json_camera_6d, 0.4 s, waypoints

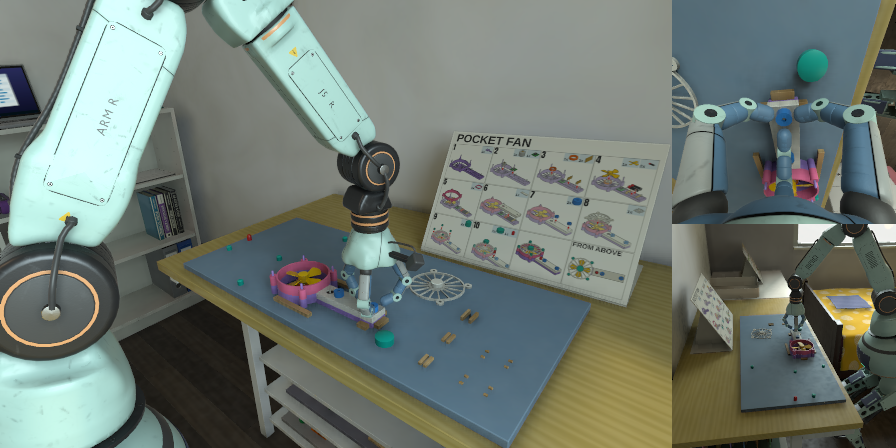R 64 143 707, 6 93 36, -97 14 -18, 25, tips 0 -21 133, 18 10 133, -18 11 133. Base. Camera 441, -6 -93 -37
{"arm": {"position": [0.064, 0.143, 0.707], "rotation": [0.218, 0.343, -0.914, -0.974, 0.138, -0.181], "gripper": 0.025, "thumb": [0.000, -0.021, 0.133], "index": [0.018, 0.010, 0.133], "middle": [-0.018, 0.011, 0.133]}, "base": [0.000, 0.000, 0.000]}

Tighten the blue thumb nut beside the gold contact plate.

{"arm": {"position": [0.064, 0.143, 0.707], "rotation": [0.215, 0.344, -0.914, -0.975, 0.137, -0.177], "gripper": 0.010, "thumb": [0.000, -0.013, 0.133], "index": [0.010, 0.006, 0.133], "middle": [-0.010, 0.006, 0.133]}, "base": [0.000, 0.000, 0.000]}
